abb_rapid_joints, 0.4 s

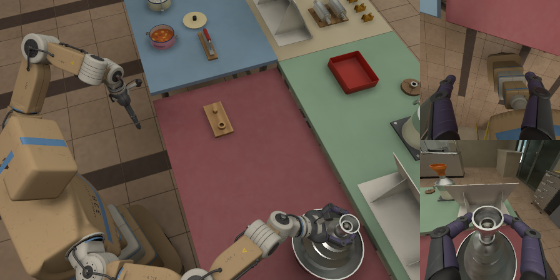R joints 112 52 -104 61 -38 -29 -156, 674 -604 1132, 81 -47 -35, -50 -87 0, 50, tips 0 -38 146, 0 29 146. L joints 138 20 -107 99 -84 41 -107, 374 186 1073, 2 0 -100, -3 -100 0, 126, tips 0 75 146, 0 -74 147. Torso joints 446. Base. Camera 207 -609 2153, 27 41 -87, 80 -60 -3
T_ROB_R: MoveAbsJ [112.0,52.1,-103.6,60.7,-37.9,-29.4,-155.8], vmax, fine, tool0;
T_ROB_R: g_MoveTo 50.2;
T_ROB_R: Set_thumb [0.0,-37.9,145.7];
T_ROB_R: Set_index [0.0,28.9,146.2];
T_ROB_L: MoveAbsJ [138.2,20.1,-107.4,98.6,-83.7,40.9,-107.3], vmax, fine, tool0;
T_ROB_L: g_MoveTo 126.1;
T_ROB_L: Set_thumb [0.0,74.6,146.0];
T_ROB_L: Set_index [0.0,-74.1,146.5];
Set_torso [446.5];
Set_base [0.0,0.0,0.0];

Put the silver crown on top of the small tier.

T_ROB_R: MoveAbsJ [111.4,52.3,-103.8,60.8,-37.5,-28.8,-156.1], vmax, fine, tool0;
T_ROB_R: g_MoveTo 35.4;
T_ROB_R: Set_thumb [0.0,-11.6,138.8];
T_ROB_R: Set_index [0.0,-7.2,132.2];
T_ROB_L: MoveAbsJ [138.2,20.1,-107.4,98.5,-83.7,40.9,-107.3], vmax, fine, tool0;
Set_base [-0.1,-0.1,0.0];
